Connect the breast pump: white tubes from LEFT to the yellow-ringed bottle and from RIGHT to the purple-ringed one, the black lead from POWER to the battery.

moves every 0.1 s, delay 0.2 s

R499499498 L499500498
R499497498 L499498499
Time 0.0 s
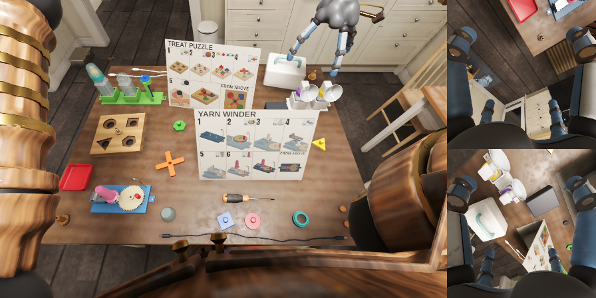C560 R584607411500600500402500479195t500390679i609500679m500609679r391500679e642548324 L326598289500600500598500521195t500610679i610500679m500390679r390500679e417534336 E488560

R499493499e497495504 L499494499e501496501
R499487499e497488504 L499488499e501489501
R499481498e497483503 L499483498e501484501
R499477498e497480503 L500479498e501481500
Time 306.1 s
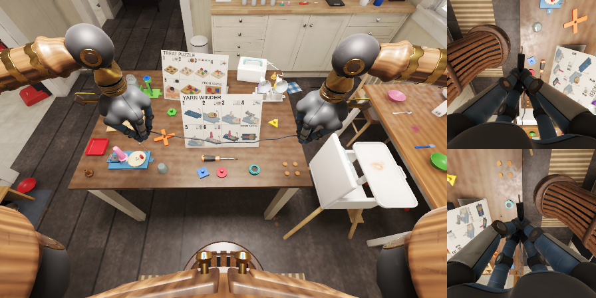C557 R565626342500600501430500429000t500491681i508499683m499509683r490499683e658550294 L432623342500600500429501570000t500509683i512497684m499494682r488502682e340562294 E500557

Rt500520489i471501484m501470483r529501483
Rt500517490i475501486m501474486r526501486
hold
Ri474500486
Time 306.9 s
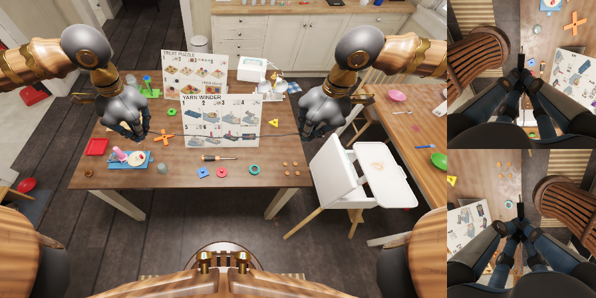C557 R566624342500600500430500429000t500490682i508499683m499510683r490500684e658548294 L430623342500600500429500570000t500509683i512497684m499494682r488502682e339562293 E500557

R501499498
L500499498
L499499498
L498499498
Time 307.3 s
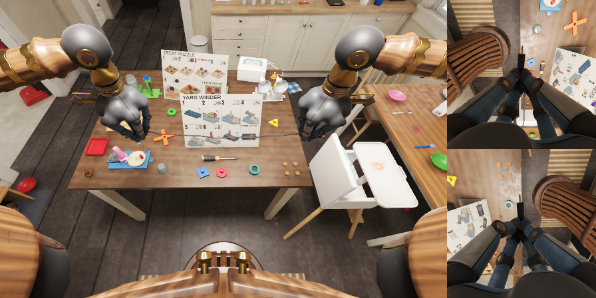C557 R566624342500600500430500429000t500490682i508499683m499510683r490500684e658548293 L431623342500600500429500570000t500509683i512498684m499494682r488502682e339562293 E500557

L497499499
hold
L499500499
hold
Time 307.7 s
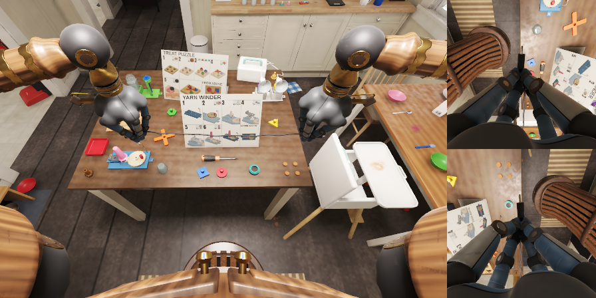C557 R566624342500600500430500429000t500490682i508499683m499510683r490500684e658548293 L430623342500600500429500570000t500509683i512497684m499494682r488502682e339562292 E500557

hold
hold
L498499498
L497499498
L497499499
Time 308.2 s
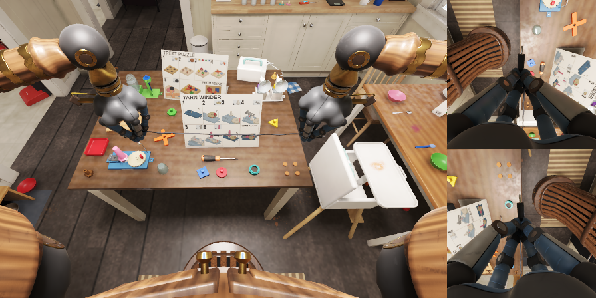C557 R566624342500600500430500429000t500490682i508499683m499510683r490500684e658548293 L430623342500600500429500570000t500509683i512497684m499494682r488502682e338562292 E500557

Rt500519489i472501485m501471484r528500484 L498499499
Rt500522487i468501481m501467481r532500480 Lt500477487i467503481m501527484r528498482
Rt500524485i464500478m501463477r536500477 Lt500474485i464503478m501531481r532498479
Rt500526483i461500475m501459474r539501474 Lt500471484i460503475m501535478r535498476
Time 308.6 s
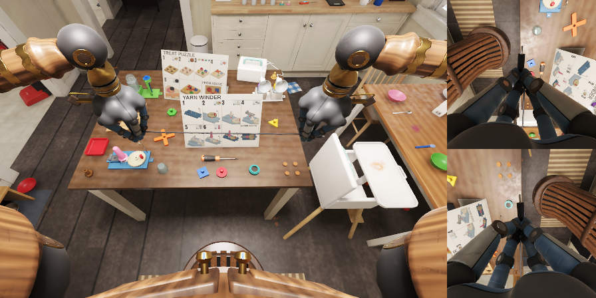C557 R566623342500600500430500429000t500490681i508500683m499510683r490500684e658548294 L429623342500600500429500570000t500509683i512497684m499494682r488502682e338562291 E500557

Rt500529481i457500471m501456470r542501470 Lt500469481i456502471m501538474r538498472
Rt500531478i454500467m501453466r546501466 Lt500465478i451503466m501544469r543498467
L497499498
Rt500531479m501453467 L496499499
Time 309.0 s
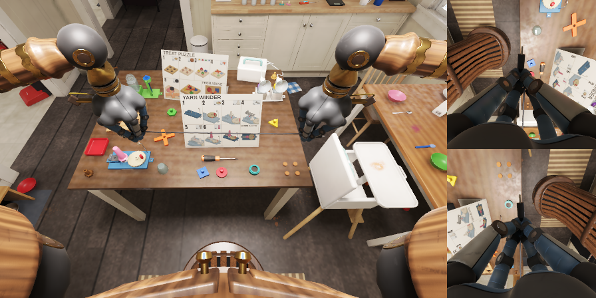C557 R566624342500600500430500429000t500491681i508500683m499509683r490499684e658548294 L429623342500600500429500570000t500508683i511497684m499493682r488502682e338562291 E500557

hold
hold
L499500498
hold
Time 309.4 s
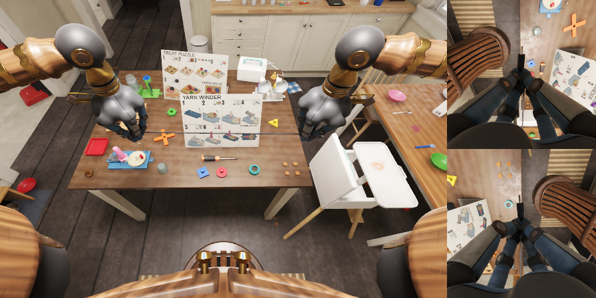C557 R566623342500600500430500429000t500491681i507500683m499509683r490500684e658548294 L428623342500600500429500570000t500508683i511497684m498493682r488502682e338562291 E500557

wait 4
B500501500
B500504499
B499509498
B498514497
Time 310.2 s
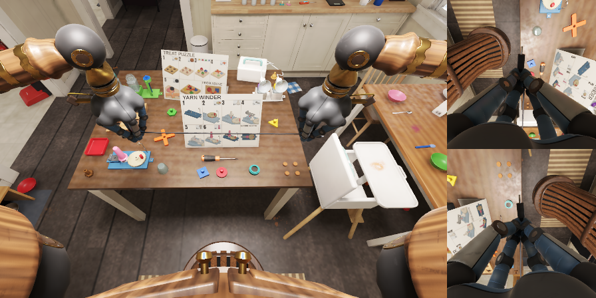C557 R566624342500600500430500429000t500491681i507500683m499510683r490500684e658548294 L428623341500600500429500570000t500508683i511497684m498493682r488502682e337562290 E500557

B498519496
B498523495
B498527494
B497532493
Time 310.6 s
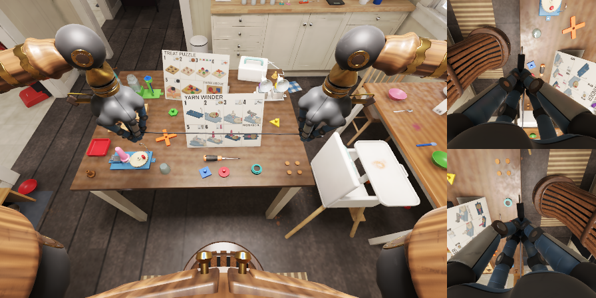C557 R565624342500600500430500429000t500491681i507500683m499510683r490500684e657548294 L428623341500600500429500570000t500508683i511497684m498493682r488502682e336562290 E500557

B497536492
B497539491
B496543491
B496546490
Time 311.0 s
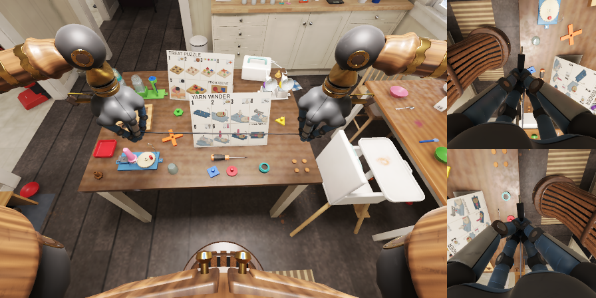C557 R565624342500600500430500429000t500491681i507500683m499510683r490500684e657548294 L428623341500600500429500570000t500508683i511497684m498493682r488502682e337562290 E500557

B496549489
B496553489
B495556488
B495558487
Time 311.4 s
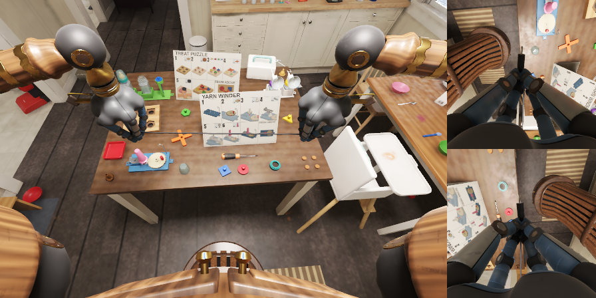C557 R566624342500600500430500429000t500492681i507500683m499510683r490500684e657548294 L428623341500600500429500570000t500508683i511497684m498493682r488502682e337562291 E500557

B495560487
B495562487
B495563486
B495565486
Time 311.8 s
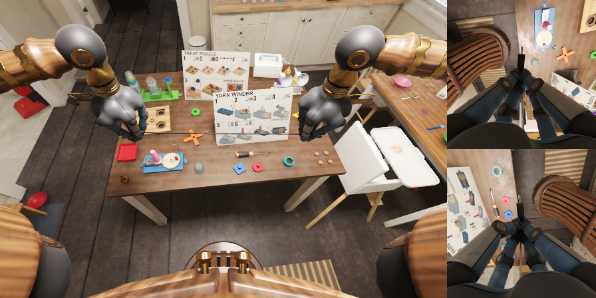C557 R566624342500600500430500429000t500491681i507500683m499510683r490500684e658548294 L428623341500600500429500570000t500508683i511497684m498493682r488502682e337562291 E500557

B494566486
B494566486
B495567486
B495567485
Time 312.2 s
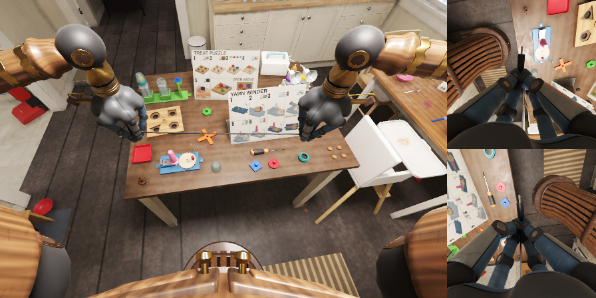C557 R566624342500600500430500429000t500492681i507500683m499509683r490500684e658548294 L428623341500600500429500570000t500508683i511497684m498493682r488502682e337562290 E500557

B495566485
B495565486
B494565486
B494564486
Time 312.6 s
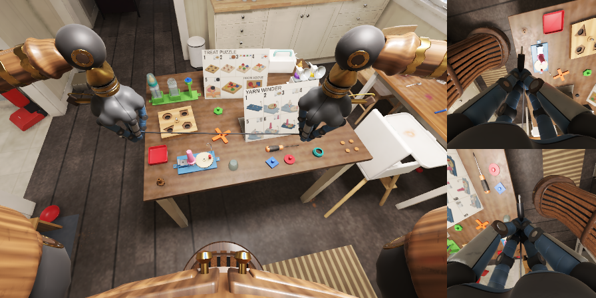C557 R566623342500600500430500429000t500492681i507500683m499509683r490500684e658548294 L428623342500600500429500570000t500508683i511497684m498493682r488502682e338562291 E500557

B495562487
B495560487
R502500500 B495558487
B496555488
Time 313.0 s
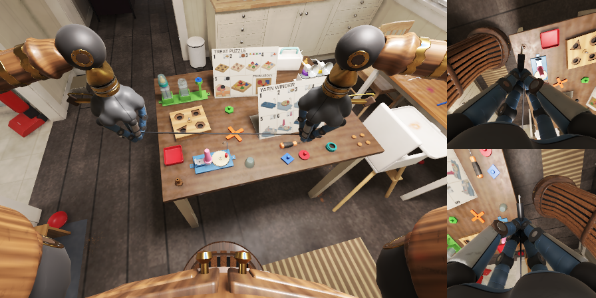C557 R566623342500600500430500429000t500492681i507500683m499509683r490500684e658548294 L428623342500600500429500570000t500508683i511497684m498493682r488502682e338562291 E500557

B496552489
B496549489
B496546490
B496543491
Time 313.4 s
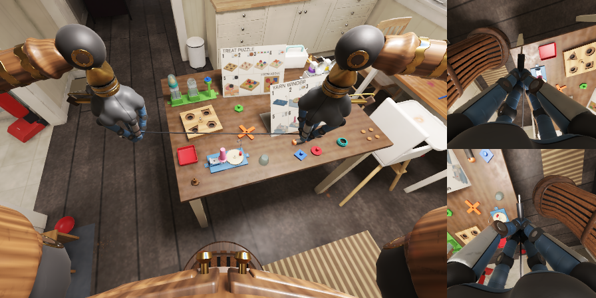C557 R566624342500600500430500429000t500492681i508500683m499509683r490500684e658548294 L428623342500600500429500570000t500508683i511497684m498493682r488502682e338562291 E500557

B496540491
L500499499 B497536492
B498531494
B498527494
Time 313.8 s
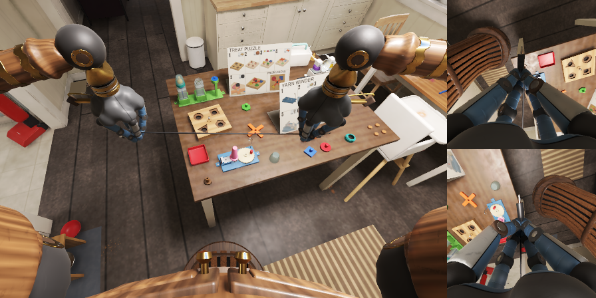C557 R566623342500600500430500429000t500492681i507500683m499509683r490500684e658548294 L428623341500600500429500570000t500508683i511497684m498493682r488502682e338562290 E500557

B498522495
B498518496
Li452503466 B498514497
B499509498
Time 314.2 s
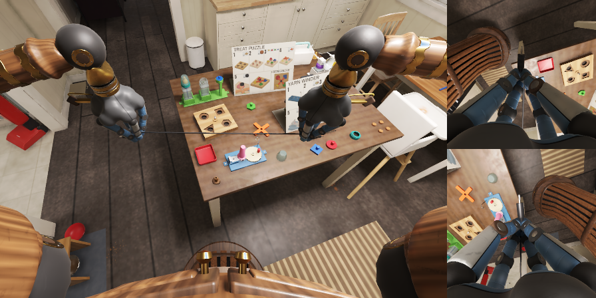C557 R566624342501600500430500429000t500492681i508500683m499510683r490500684e659548294 L428623342500600500429500570000t500508683i511497684m498493682r488502682e339562290 E500557

B500504499
B500503498
B501506495
B501512490
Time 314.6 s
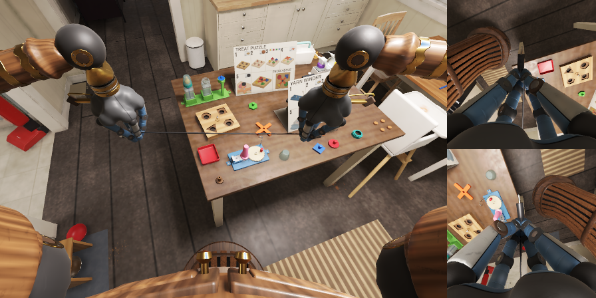C557 R566623342501600500430500429000t500492681i507500683m499509683r490500684e658548294 L428623342500600500429500570000t500508683i511497684m498493682r488502682e338562291 E500557

B502518485
B503524480
B504529476
B504534471
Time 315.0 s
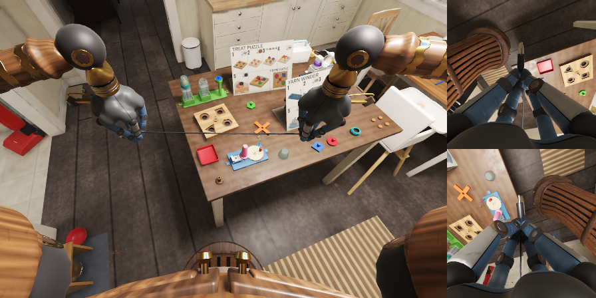C557 R565624342500600500430500429000t500492681i508500683m499510683r490500684e656548294 L427623342500600500429500570000t500508683i511497684m498493682r488502682e336562290 E500557

B505539466
B506544462
B506548459
B507551456
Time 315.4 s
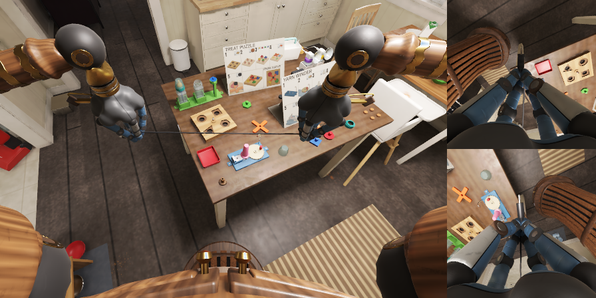C557 R565624342500600500430500429000t500492681i507500683m499509683r490500684e657548294 L428623342500600500429500570000t500508683i511497684m498493682r488502682e337562291 E500557

B508555453
B508558451
B509560449
B509562447
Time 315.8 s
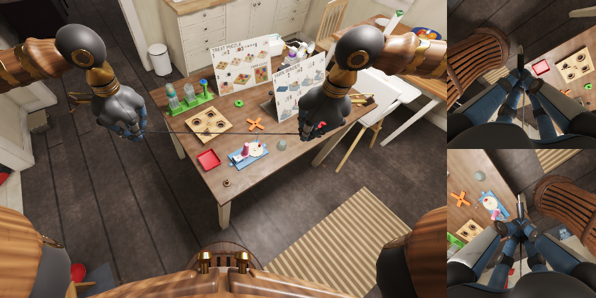C557 R565624342500600500430500429000t500492681i508500683m499509683r490500684e657548294 L428623342500600500429500570000t500508683i511497684m498494682r488502682e337562291 E500557

B509564445
B510564445
B510564445
B509564445
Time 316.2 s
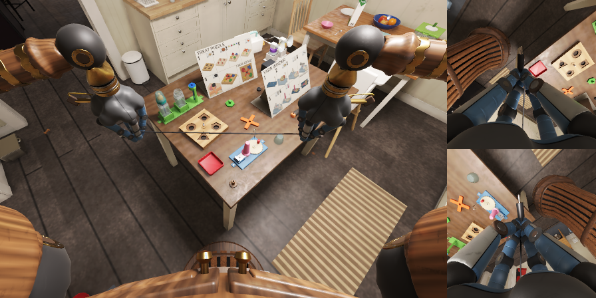C557 R566624342500600500430500429000t500492681i508500683m499509683r490500684e658548294 L428623342500600500429500570000t500508683i511497684m498494682r488502682e338562291 E500557

B509564446
B509562447
B509560448
B509557451
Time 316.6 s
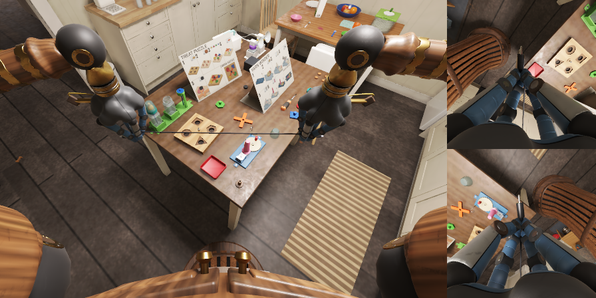C557 R566624342500600500430500429000t500492681i508500683m499510683r490500684e658548294 L428623342500600500429500570000t500508683i511497684m498494682r488502682e338562291 E500557

B508554454
B507551456
B506548459
B506543463
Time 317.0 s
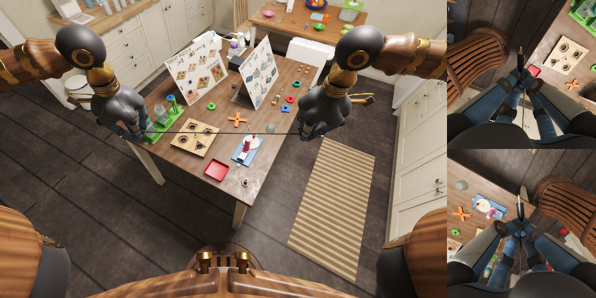C557 R566624342500600500430500429000t500492681i508500683m499510683r490500684e658548294 L428623342500600500429500570000t500508683i511497684m498494682r488502682e338562291 E500557

B505538467
B504533472
Ri454500467 B503528476
B503523480
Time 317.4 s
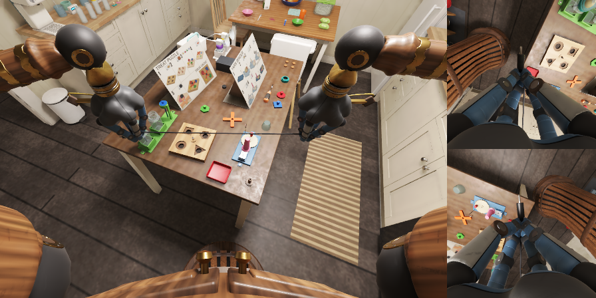C557 R566623342500600500430500429000t500492681i508500683m499510683r490500684e659548294 L428623342500600500429500570000t500508683i511497684m498494682r488502682e338562291 E500557

B502517485
B501511491
B500506496
B500503498
